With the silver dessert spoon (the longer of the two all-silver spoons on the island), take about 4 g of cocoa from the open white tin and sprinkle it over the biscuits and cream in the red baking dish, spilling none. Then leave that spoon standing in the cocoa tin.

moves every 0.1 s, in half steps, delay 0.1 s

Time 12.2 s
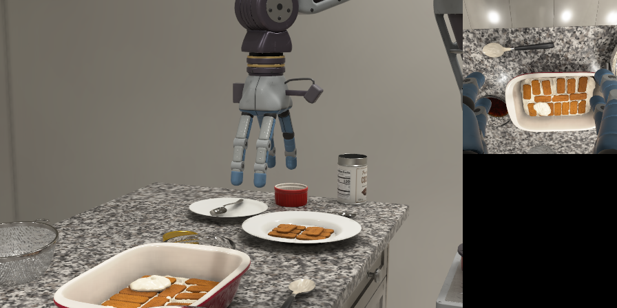C510 R511555542501600500461500408126t518426647i518574647m482574647r482426647e593472586

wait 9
R501500502
R499502510500508500500t500504500i500496500m500496500r500504500
R499506523500516500500t500507500i500493500m500493500r500507500
R498510547500532500500t500510500i500491500m500491500r500509500
R498514567500546500500t500510500i500490500m500490500r500510500
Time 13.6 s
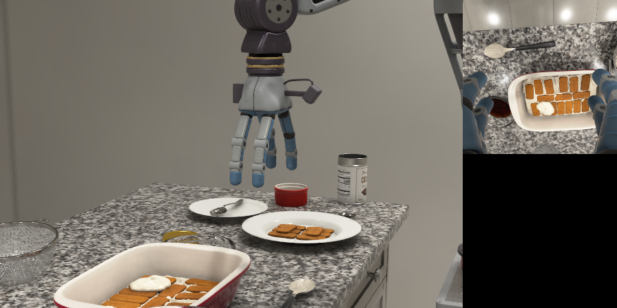C510 R511556544501600500456500410123t518430647i518569647m482569647r482431647e593471587

R495518587501560502500t500508500i500490500m500490500r500510500
R496522598501568502500t500506500i500490500m500490500r500510500
R495522603501572502500t500505500i500489500m500489500r500511500
R495522603500570500500t500506500i500489500m500489500r500511500
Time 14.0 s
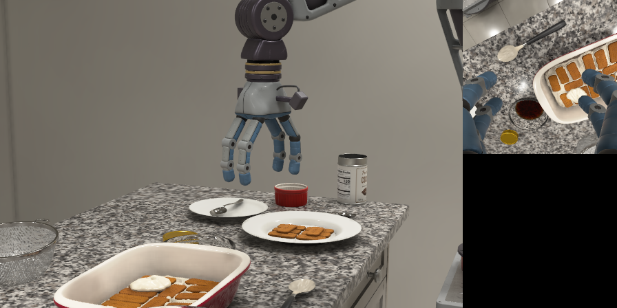C510 R510560564500600500420500440096t518443647i518555647m482555647r482445647e597469596

R495522600500570500500t500507500i500489498m500489498r500511498
R495522600503570501500t500508500i500489493m500489493r500511493
R495522600503570501500t500508500i500489489m500489489r500511489
R493522600503570501500t500508496i500490486m500490486r500510486
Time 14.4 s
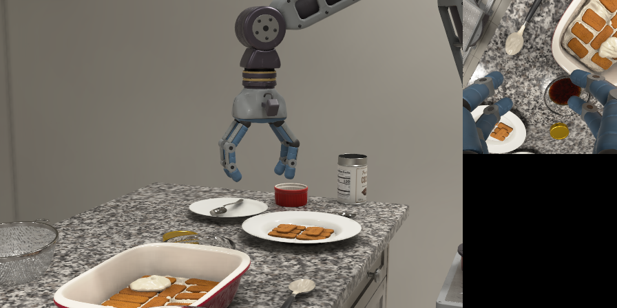C510 R510564582500600500402500480075t518451647i518542644m482542644r482458644e597468600

R495522599502570499500t500508492i500491490m500491490r500509490
R495522599502568499500t500508489i500491495m500491495r500509495
R495522600503568501500t500509488i500490499m500490499r500510499
R495520599503568501500t500510492i500495500m500495500r500505500
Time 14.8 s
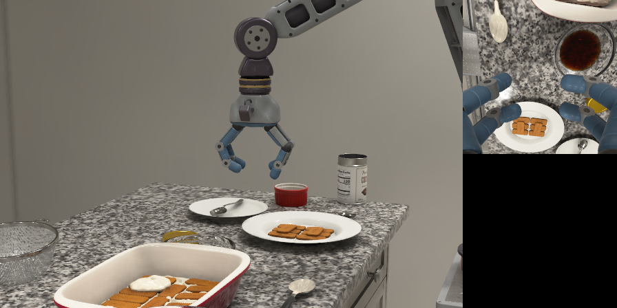C510 R508568603501600500405501530051t518462639i518529631m482529631r482471631e596468606

R495520599502568499500t500509496i500495500m500495500r500505500
R495522599500568500500t500507499i500496500m500496500r500504500
R496522598503568501500t500505499
R495520596503568501500t500505500
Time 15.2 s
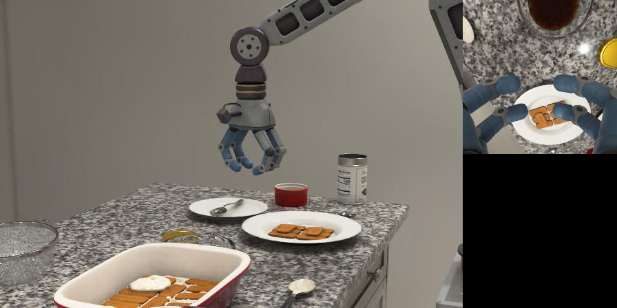C510 R508573624502600500430501572032t518474631i518522631m482522631r482478631e593470612

R494522597502566499500t500503499i500499499m500499499r500501499
R494522597500566500500t500504498i500495497m500495497r500505497
R495520596502566499500t500502500i500501500m500501500r500499500
R495520596502566499500t500501500i500498500m500498500r500502500
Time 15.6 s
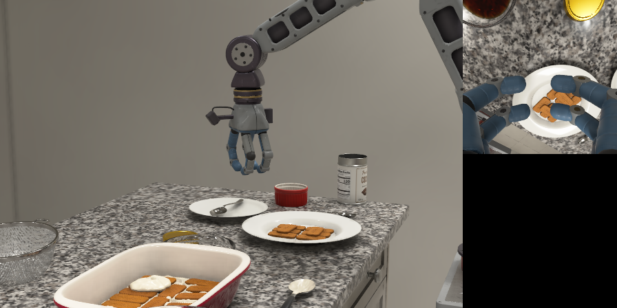C510 R507578646502600500478501597022t518479629i518518629m482518629r482482629e587473622

R494522594502566499500t500500501i500502501m500502501r500498501
R494522594500566500500
R494520594500566500500i500502501m500502501r500498501
R494522594502566499500
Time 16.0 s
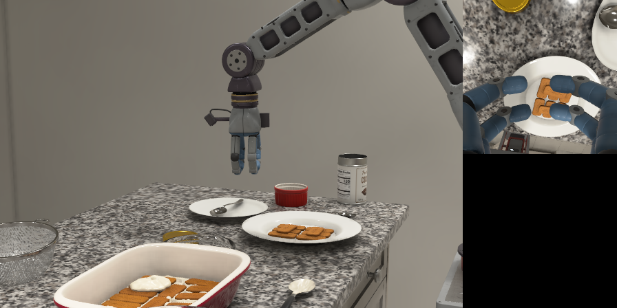C510 R506582664503600499519501598023t518480630i518519630m482519630r482481630e582477630

R495522591502566499500
R495522591500564500500
R495522591500564500500
R495522591500564500500
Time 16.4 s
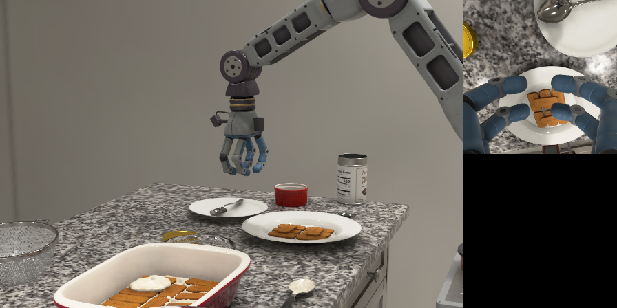C510 R505587685503600497567500575024t518480631i518520631m482520631r482480631e576485643

R494522590500564500500
R496522589501562502500
R495524587503562501500
R495524587502562499500
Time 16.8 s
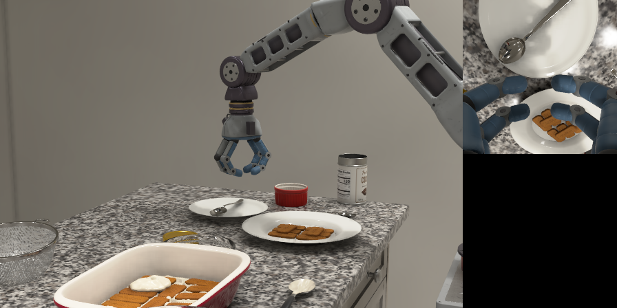C510 R504592704501600495593500537024t518480631i518520631m482520631r482480631e573493654

R494526585500562500500
R498528583500562500500
R497530579500560500500
R495534571500558500500
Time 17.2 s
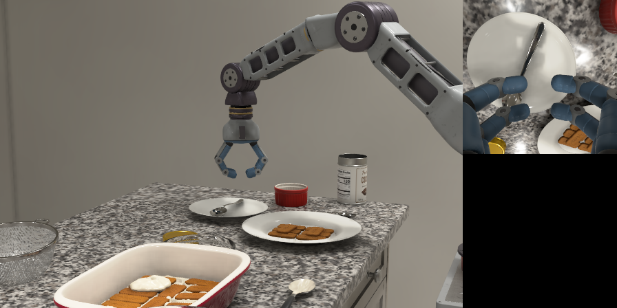C510 R504597722500600495600499493024t518480631i518520631m482520631r482480631e570505665

R496540548501548502500
R499546523501534502500
R499536507501520502500
R500524500500512500500
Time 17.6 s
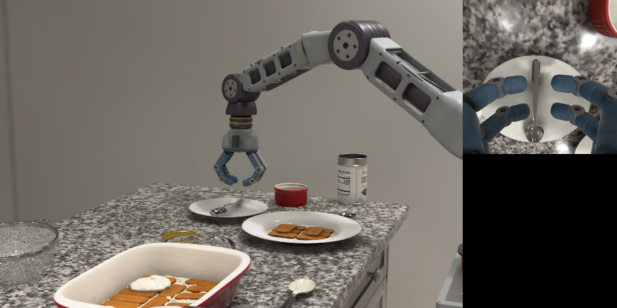C510 R503606730498600495593500463024t518480631i518520631m482520631r482480631e568511670

hold
hold
hold
hold
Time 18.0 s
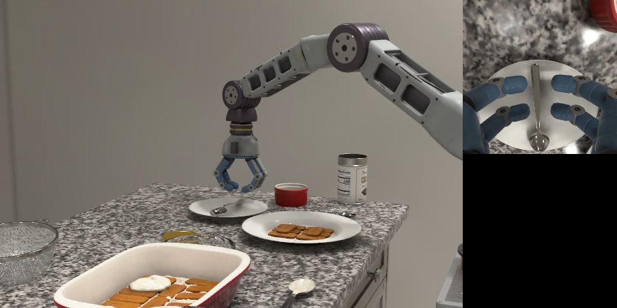C510 R503607730498600495592500460024t518480631i518520631m482520631r482480631e568511671

hold
R498504501
R498508501
R496510500
R495510498
R495510498
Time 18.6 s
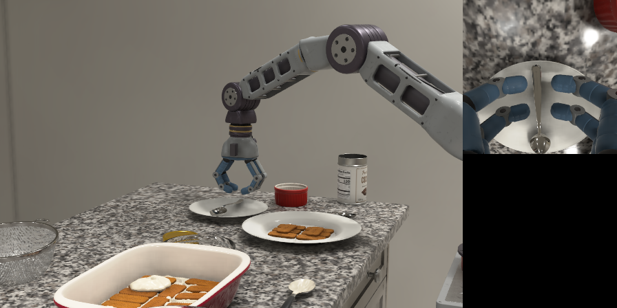C510 R502609730498600495592500460024t518480631i518520631m482520631r482480631e568512671

R497510499501502502500
R497512499
R497512499
R497512499
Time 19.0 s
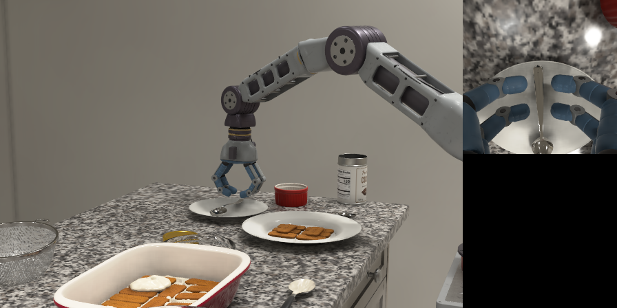C510 R502611730497600495591501459024t518480631i518520631m482520631r482480631e567513671

R498510501
R498512501
R500510500
R500510500
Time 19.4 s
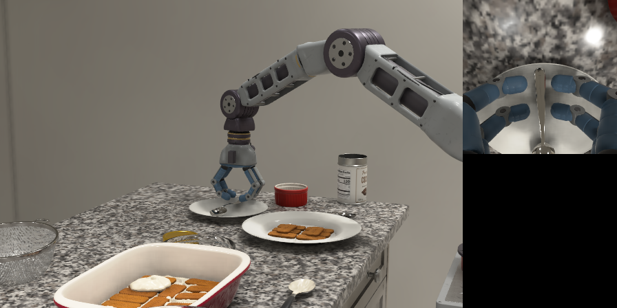C510 R501614730497600495591501459024t518480631i518520631m482520631r482480631e566514671

R500510500
R500512500
R500510500
R500510500
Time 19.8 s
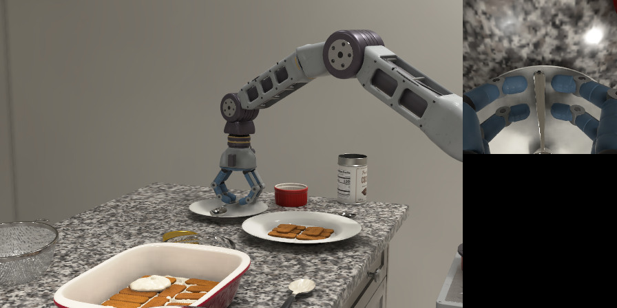C510 R501616730497600495591501459024t518480630i518520630m482520631r482480631e566515672

R500500500
hold
hold
hold
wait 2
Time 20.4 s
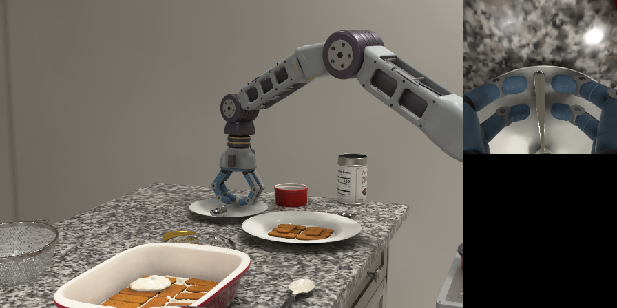C510 R501616730497600495591501459024t518480630i518520631m482520631r482480631e566515672

Rt500501500i500499500m500499500r500501500
Rt500505500i500496500m500496500r500504500
Ri500495500m500495500r500505500
Rt500504500i500495500m500495500r500505500
Rt500503500i500495500m500495500r500505500
Ri500495500m500495500r500505500
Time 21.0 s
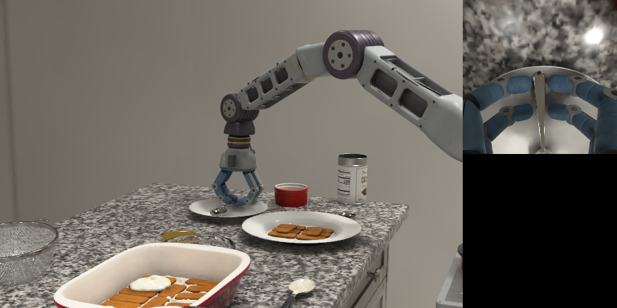C510 R501616730497600495591501459015t518485630i518515631m482515631r482485631e566515672

Rt500503500i500495500m500495500r500505500
Rt500503500i500495500m500495500r500505500
Rt500499499i500499499m500499499r500501499
Rt500502498i500495496m500494496r500505496
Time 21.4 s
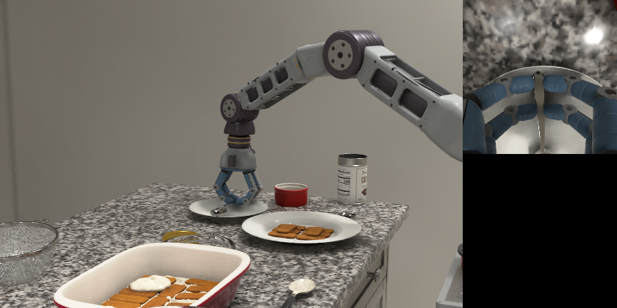C510 R501616730497600495591501459007t518487631i518511631m482511632r482489631e566515672

hold
Rm500495498
Ri500495498r500505498
hold
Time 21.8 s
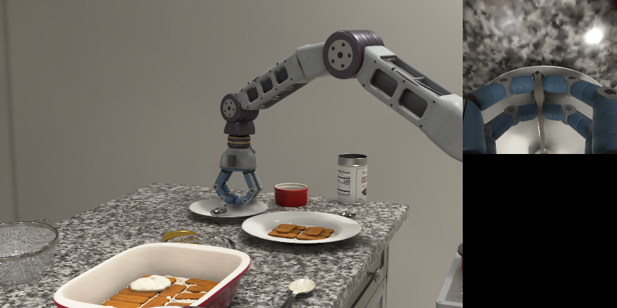C510 R501616730497600495591501459007t518487630i518510630m482510630r482489630e566515672

hold
R500496500
R500490500
R500480500
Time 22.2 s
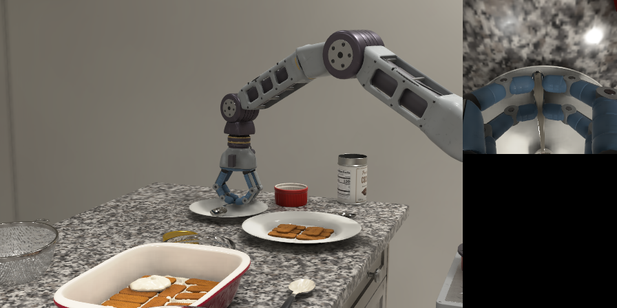C510 R501616730497600495591501459007t518487630i518510631m482510631r482489630e566515672

R500472500
R500464500
R500458500
R500448504502496499500
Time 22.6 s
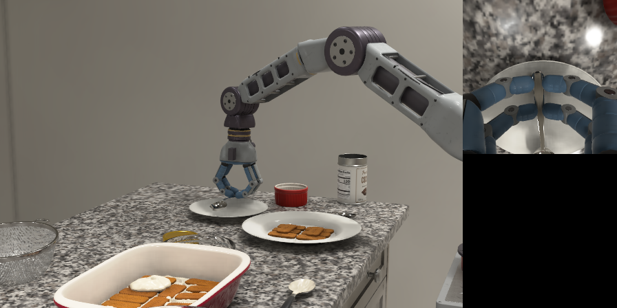C510 R501610730497600496591501459007t518487630i518510631m482510631r482489631e567513671

R504438511504492498500
R510432527507480496500
R517432539513470495500
R518438545517464493500
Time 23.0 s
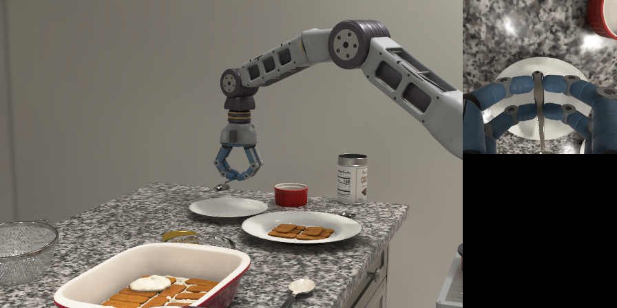C510 R502598732499600498594501466007t518487630i518510631m482510631r482489631e569509669

R519442544518462495500
R518450541519460497500
R519450535518460499500
R521452530518460499500
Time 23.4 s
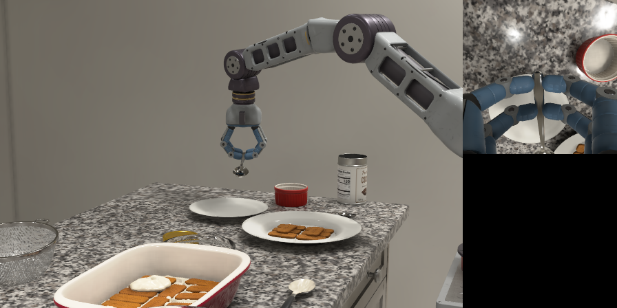C510 R506586742501599511600500492007t518487630i518510631m482510631r482489631e572506669

R524454528519460501500
R523456522520460503500
R523458517518460504500
R527458512519460506500
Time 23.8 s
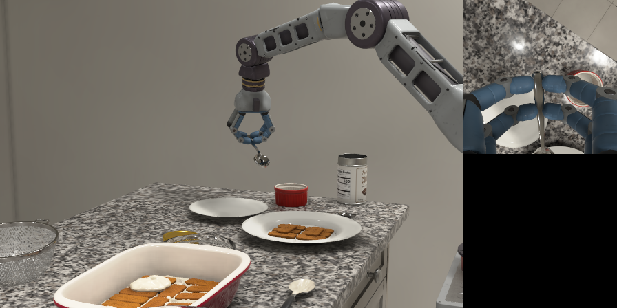C510 R511577748495597523598500521007t518487630i518510631m482510631r482489631e578497665

R533458510517462507500
R538458507518462508500
R540462506516462509500
R547460502517460511500
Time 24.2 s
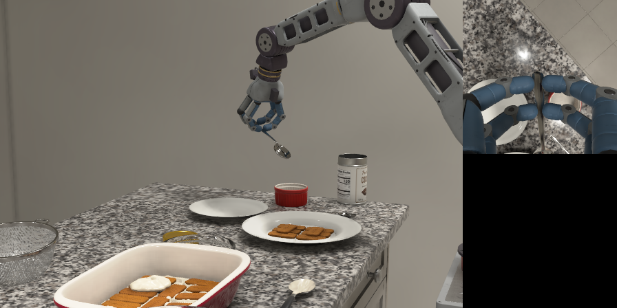C510 R516568751482593533588500548007t518487630i518510631m482510631r482489631e588487659

R552462499517460514500
R560460497518462515500
R565464499517462518500
R572466499515464519500
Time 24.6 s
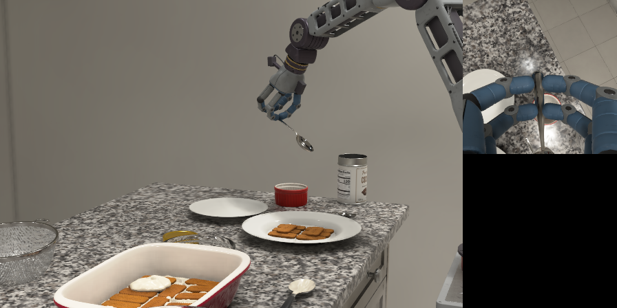C510 R528558751461584537569500572007t518487630i518510631m482510631r482489631e604475651

R580468500516466521500
R584474500515470524500
R590478501517474527500
R590484506515478528500
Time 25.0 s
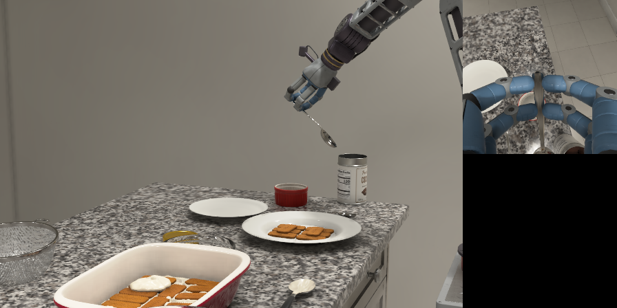C510 R544552751440572535551500586007t518487630i518510631m482510631r482489631e617471646

R585486506514482526500
R575492507511486524500
R563494507510490522500
R544498506506492515500
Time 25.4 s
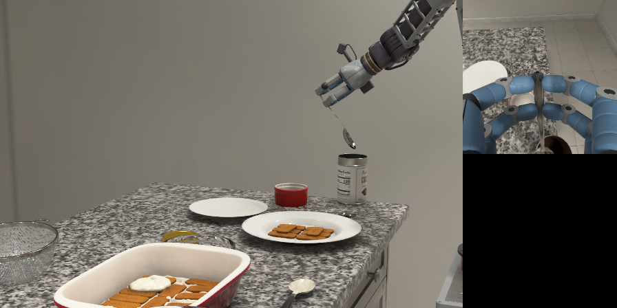C510 R561549752424556534541500591007t518487630i518510631m482510631r482489631e625470647

R529498503505496509500
R513498502
hold
hold
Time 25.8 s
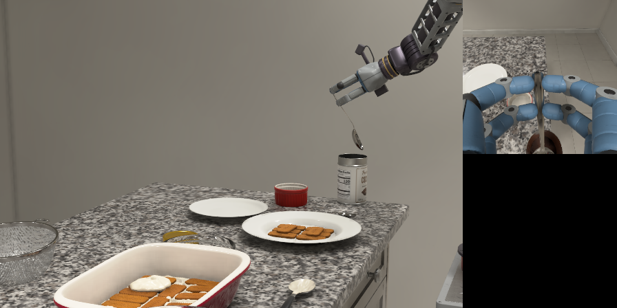C510 R566548752420550534539499592007t518487630i518510631m482510631r482489631e627470648

R500500500
hold
R495502503501498502500
R490504507499498503500
R491520509500500504500
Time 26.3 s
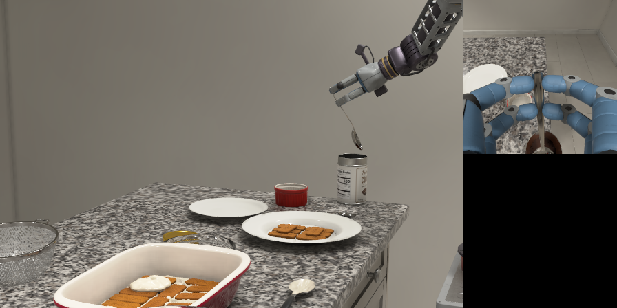C510 R565549753420550533538500592007t518487630i518510631m482510631r482489631e626471650

R497536504502500508500
R504554500503500510500
R510560497503500510500
R511562496505500509500
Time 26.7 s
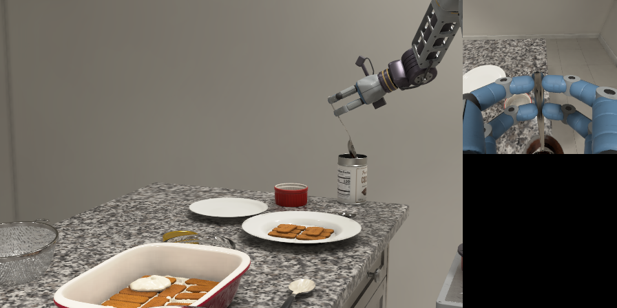C510 R565556754417545534538500592007t518487630i518510631m482510631r482489631e626473654

R509562495504500507500
R507560496
R504556498502500504500
R504550498
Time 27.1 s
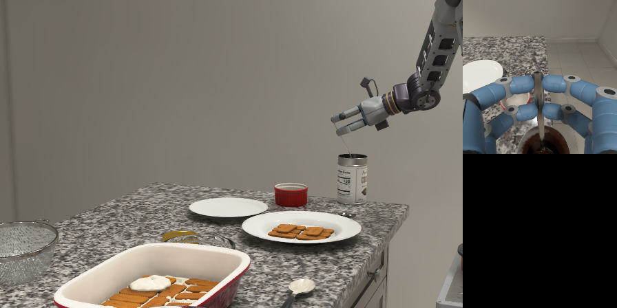C510 R567569753416541535538500592007t518487630i518510631m482510631r482489631e627477661

R502546499
R502538499
R500534500
R505524497499500498500
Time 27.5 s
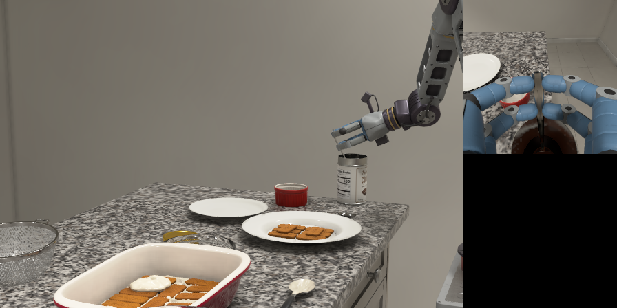C510 R567578753415540535538500592007t518487630i518510631m482510631r482489631e626481667

R511516496497500495500
R510508497494500489500
R500502500493500483500
R489496504492500481500
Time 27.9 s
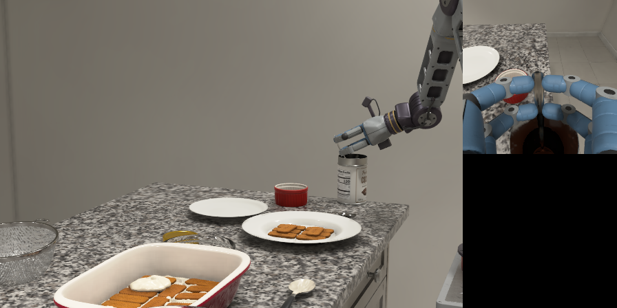C510 R569581752418546534538500592007t518487630i518510631m482510631r482489631e626481667

R481492508491500480500
R476490511492500477500t500503498i500494497m500495497
R473488513491500475500
R468486513489500472500
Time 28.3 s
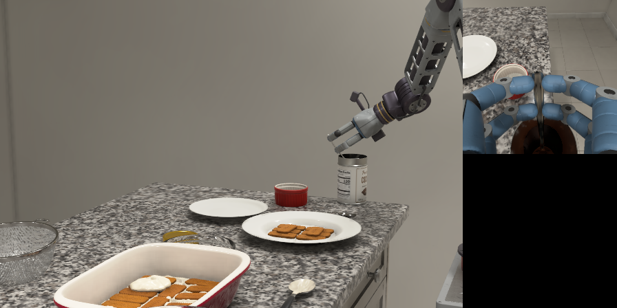C510 R565580754425559531538500592007t518487630i518510631m482510631r482489631e624479665

R466484514488500470500t500504498i500493496m500494496r500506497
R466484514487500468500t500505497i500492495m500493495r500507496
R467490515486500466500
R466498514488502466500i500491494m500492494r500509495
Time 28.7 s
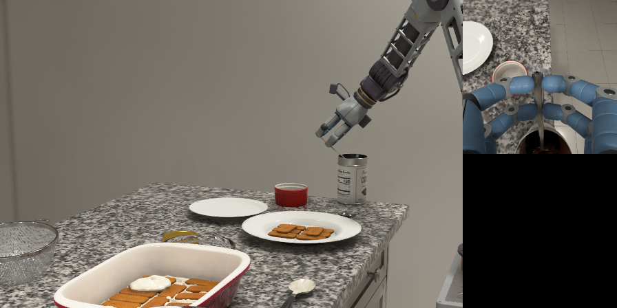C510 R559578756439576524538501593007t518487630i518510630m482510630r482490631e618479663

R468504513488502466500t500506496i500490494m500491494
R473510513485500465500t500507496m500490494r500510495
R477512512485500465500i500489493m500490493r500511493
R480516509485502465500
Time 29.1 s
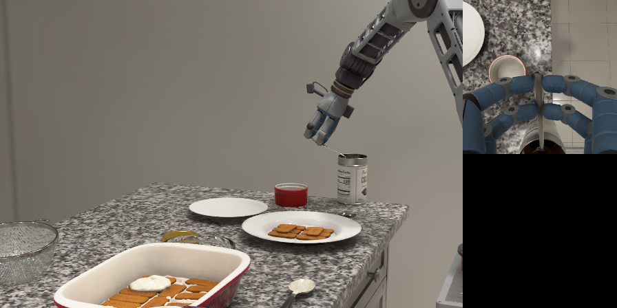C510 R552580759462591515538501593007t518487630i518510630m482510630r482490631e608484668

R481516508488502466500
R483520507488500466500
R485520506486500466500
R486522508485500465500
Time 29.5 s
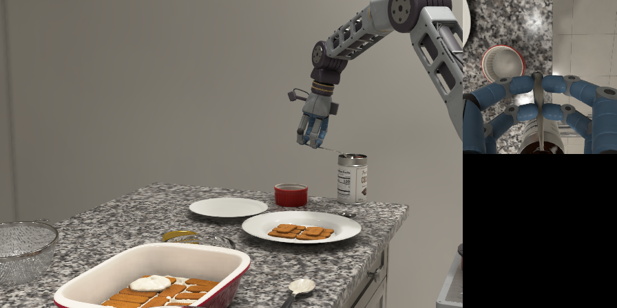C510 R550584760486599506538500592007t518487630i518510630m482509630r482490631e599493675

R489520506485500465500
R493514504489500467500
R496508502489500472500
R498504501493500479500
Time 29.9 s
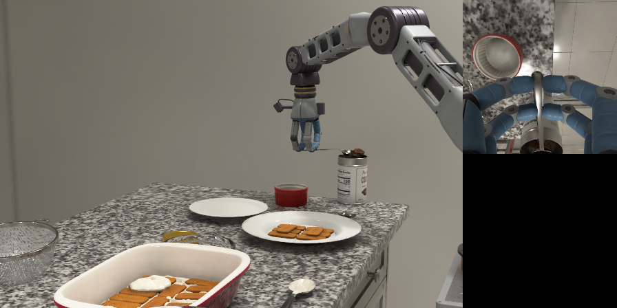C510 R549587761506600498538500592007t518487630i518510630m482509630r482490631e592502680

R498502501495500487500
R499498498498500492500t500508495i500489494m500490494
hold
R500498500
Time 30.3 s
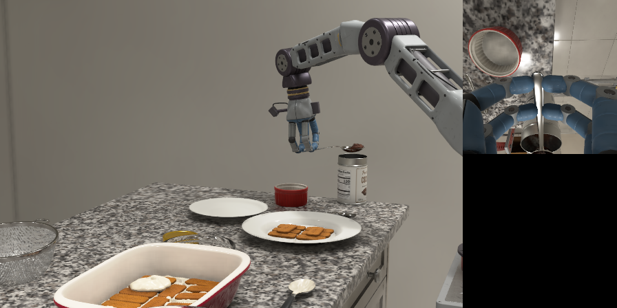C510 R549587760515599494538500593007t518487630i518510630m482509630r482490631e587509683

hold
hold
hold
R495500491
R490500482500496500500
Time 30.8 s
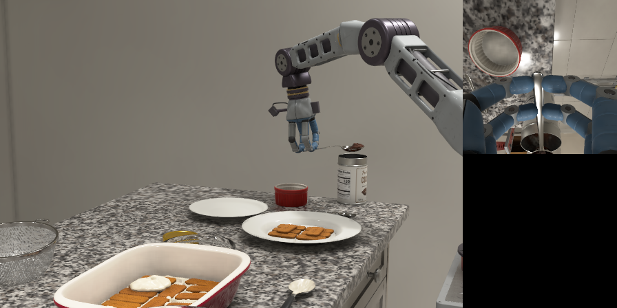C510 R549587760515599494538500593007t518487630i518510630m482509630r482490631e587509683

R481498465500492500500
R473498446500488500500
R464498426500486500500
R458498411498482501500
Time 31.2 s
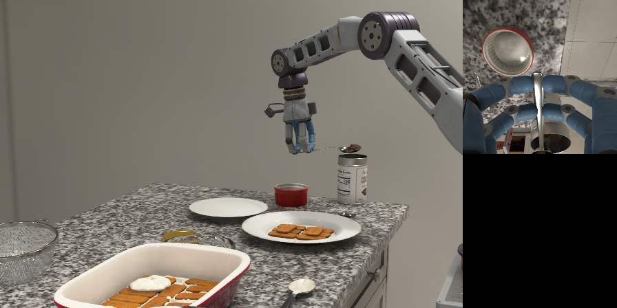C510 R544587752515599495532500595007t518487630i518510630m482509630r482490631e586501676

R454498402498480501500
R453496401500480500500
R454496400500480500500
R455496397500480500500
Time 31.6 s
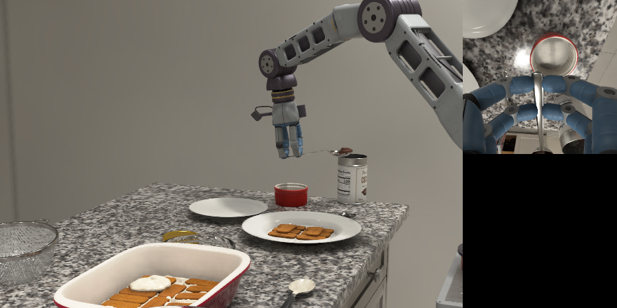C510 R535586732515599498519500598007t518487630i518510630m482509630r482490631e583492663

R455496397498478501500
R455496397498478501500
R457496396498478501500
R459496395500480500500
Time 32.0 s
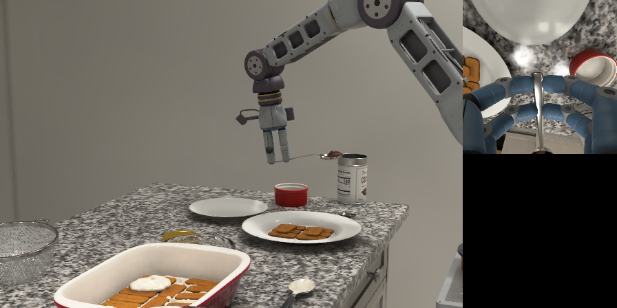C510 R526586713515599499505500600007t518487630i518510630m482509630r482490631e582487654

R459496395500480500500
R459496395498478501500
R460496394498478501500
R460496394498478501500
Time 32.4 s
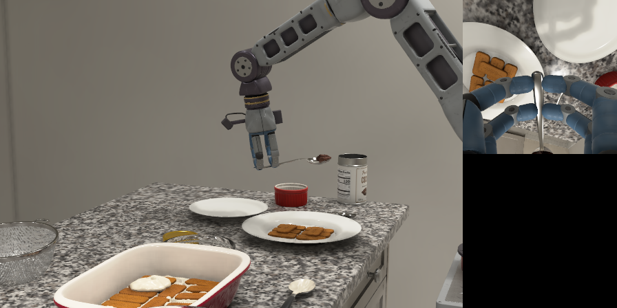C510 R517585692515599502490500599007t518487630i518510630m482509630r482490631e580482642

R461496391498478501500
R464498392498478501500
R464496392498478501500
R464498392498478501500
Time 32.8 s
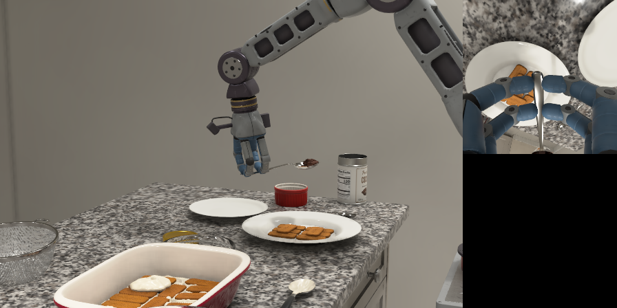C510 R509584669513599504474500597007t518487630i518510630m482509630r482490631e579480632

R465496389498478501500
R468496390499478503500
R468496390497476504500t500508494i500490495r500512492
R468496390497476504500
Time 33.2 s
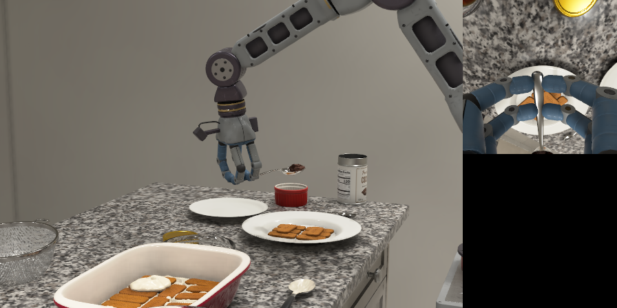C510 R502583647512599506459500591007t518487630i518510630m482509630r482490631e577478622

R469496389496476502500
R471496388496476502500
R472496390496476502500
R472496390497476504500
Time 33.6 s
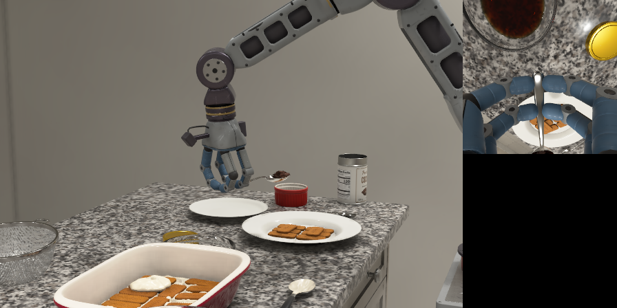C510 R495583624509599506443500582007t518487629i518510630m482510631r482490631e575479612

R474496389497476504500
R474496389496476505500
R474496389495476503500
R476496390495476503500
